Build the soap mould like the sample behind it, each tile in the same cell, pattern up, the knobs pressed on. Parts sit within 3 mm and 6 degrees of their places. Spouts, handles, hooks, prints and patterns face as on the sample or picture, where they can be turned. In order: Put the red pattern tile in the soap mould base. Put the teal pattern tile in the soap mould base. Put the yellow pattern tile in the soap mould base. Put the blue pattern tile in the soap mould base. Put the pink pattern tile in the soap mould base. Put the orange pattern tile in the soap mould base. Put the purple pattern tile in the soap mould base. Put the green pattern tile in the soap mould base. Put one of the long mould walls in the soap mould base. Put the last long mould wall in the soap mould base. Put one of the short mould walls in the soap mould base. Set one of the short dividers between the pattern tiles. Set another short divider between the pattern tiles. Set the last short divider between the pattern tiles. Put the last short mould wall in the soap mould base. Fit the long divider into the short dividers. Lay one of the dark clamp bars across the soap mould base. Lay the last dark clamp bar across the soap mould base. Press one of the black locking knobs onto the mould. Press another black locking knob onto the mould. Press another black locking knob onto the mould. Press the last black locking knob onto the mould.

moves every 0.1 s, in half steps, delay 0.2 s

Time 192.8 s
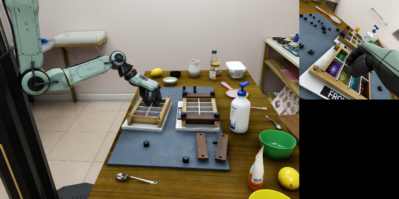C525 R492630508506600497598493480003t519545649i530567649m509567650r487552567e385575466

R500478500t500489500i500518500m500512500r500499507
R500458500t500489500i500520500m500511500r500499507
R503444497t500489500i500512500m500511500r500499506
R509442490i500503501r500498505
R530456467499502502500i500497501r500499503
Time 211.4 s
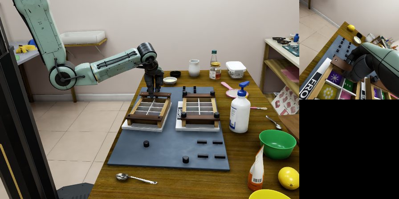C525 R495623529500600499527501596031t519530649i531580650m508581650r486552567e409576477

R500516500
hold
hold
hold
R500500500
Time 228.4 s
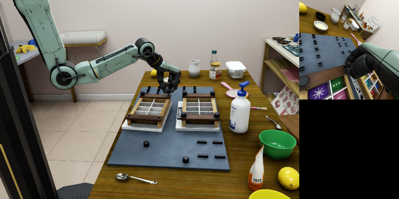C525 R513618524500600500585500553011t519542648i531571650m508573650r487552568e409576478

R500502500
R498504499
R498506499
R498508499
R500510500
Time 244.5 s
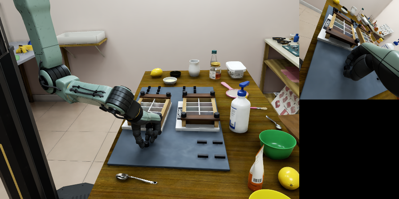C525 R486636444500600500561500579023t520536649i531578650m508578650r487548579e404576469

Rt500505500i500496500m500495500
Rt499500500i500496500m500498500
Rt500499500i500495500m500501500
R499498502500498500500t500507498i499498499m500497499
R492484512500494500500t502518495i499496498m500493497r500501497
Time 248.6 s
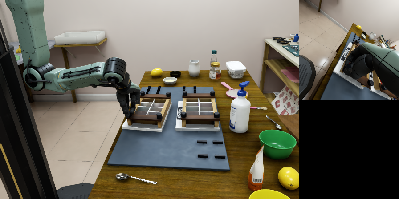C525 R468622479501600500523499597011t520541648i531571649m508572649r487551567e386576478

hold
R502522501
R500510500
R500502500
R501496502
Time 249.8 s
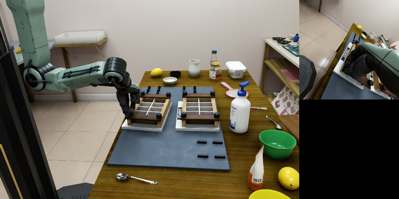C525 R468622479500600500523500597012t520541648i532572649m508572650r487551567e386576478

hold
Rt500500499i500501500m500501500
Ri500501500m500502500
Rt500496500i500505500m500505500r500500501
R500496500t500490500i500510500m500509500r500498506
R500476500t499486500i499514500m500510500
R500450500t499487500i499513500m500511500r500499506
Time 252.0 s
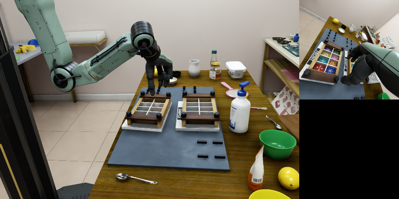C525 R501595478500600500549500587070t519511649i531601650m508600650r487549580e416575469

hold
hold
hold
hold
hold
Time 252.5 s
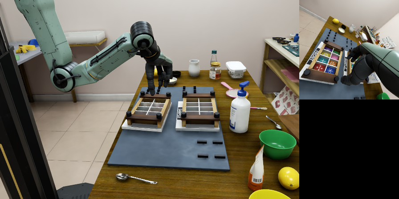C525 R501595478500600500549500587070t519511649i531601650m508600650r487549580e416575469

hold
hold
hold
hold
hold
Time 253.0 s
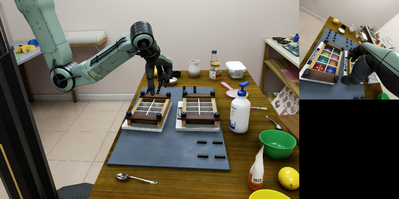C525 R501595478500600500549500587070t519511649i531601650m508600650r487549580e416575469

done
